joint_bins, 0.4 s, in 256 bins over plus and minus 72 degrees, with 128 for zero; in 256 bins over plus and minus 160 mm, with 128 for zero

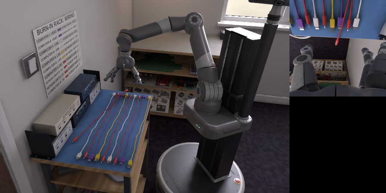R joints 103 40 77 101 -67 87 -8, 403 -388 65, 0 0 -100, 84 -54 0, 152, tips 0 -92 176, 30 125 157, 0 90 178, -30 125 157. Torso joints 534. Base. Camera 811 856 756, -34 -78 -52, -92 38 3

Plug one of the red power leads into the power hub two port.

127 126 127 130 126 126 132 210 128 140 128 128 128 128 128 115 128 128 128 128 128 128 128 128
